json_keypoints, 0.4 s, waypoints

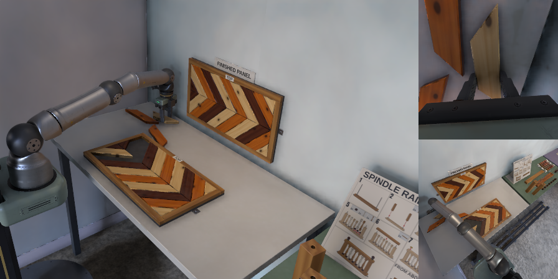R 761 153 12, 0 0 -100, 98 20 0, 43. Base. Camera -310 -1264 888, 61 62 -49, 74 -67 6
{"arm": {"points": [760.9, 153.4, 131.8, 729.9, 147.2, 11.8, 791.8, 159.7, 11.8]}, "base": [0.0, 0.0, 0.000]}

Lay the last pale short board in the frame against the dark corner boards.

{"arm": {"points": [740.4, 142.6, 165.2, 714.2, 138.8, 45.2, 766.9, 146.3, 45.2]}, "base": [0.0, 0.1, 0.000]}
